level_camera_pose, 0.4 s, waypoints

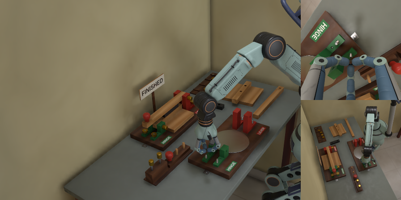R 145 1070 1278, 0 100 0, -93 0 36, 10, tips 0 -13 133, 11 6 133, -11 6 133. Base. Camera 1150, -5 52 85, 100 9 0
R536768569500600500407500536010t500500500i500500500m500500500 B500500500

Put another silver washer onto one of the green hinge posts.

R536771569500600500407500537000t500502499i495497497m505497497
